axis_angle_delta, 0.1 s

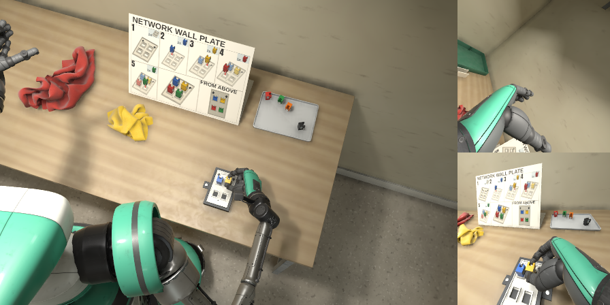R 260 -428 61, 32 61 -73, 89 -46 0, 7, tips 16 30 124, 16 61 125, 7 45 63, -10 43 56, -22 42 51. L 517 25 550, 64 -77 4, -77 -64 8, 96, tips 15 12 123, 21 -106 124, 4 -106 125, -13 -107 122, -28 -104 102. Base. Camera -124 -365 1339, 35 -5 -93, -15 -99 0

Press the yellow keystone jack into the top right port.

right position: -0.1 0.0 -0.6; gripper: 0.0; thumb: 0.1 1.1 -0.3; index: 0.1 -1.0 -0.3; middle: 0.0 0.0 0.0; ring: 0.0 -0.1 0.0; little: 0.0 0.0 0.0
left position: 0.0 0.0 0.0
base: 0.0 0.0 0.0
